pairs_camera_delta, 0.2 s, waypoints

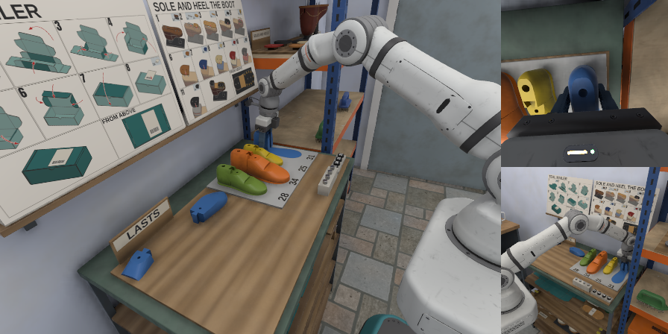R 58 -99 1047, -6 82 57, 47 -48 74, 49. Base. Camera 501, -7 -86 -51

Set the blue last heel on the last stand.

position x=+0 y=+6 z=+4 grip=-10 | base forward=+0 left=+0 turn_left=+0.0
